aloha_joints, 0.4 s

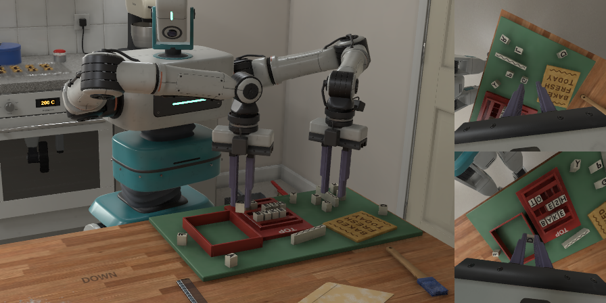R joints 114 19 -104 98 -69 81 -57, 423 -40 89, 0 0 -100, 75 66 0, 19. L joints 113 44 -109 101 -74 85 -15, 462 210 76, -1 0 -100, 93 37 -1, 33. Torso joints 365. Base. Camera 1555 -922 677, -76 57 -31, 59 81 2
[1.974, 0.761, -1.898, 1.760, -1.289, 1.480, -0.256, 0.25, 1.988, 0.325, -1.821, 1.711, -1.196, 1.419, -0.988, 0.15, 0.365, 0.000, 0.000, 0.000]

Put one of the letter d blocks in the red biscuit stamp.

[1.944, 0.826, -1.923, 1.511, -1.320, 1.515, -0.263, 0.25, 2.057, 0.076, -1.837, 1.664, -1.093, 1.328, -0.121, 0.14, 0.366, 0.000, 0.000, 0.000]
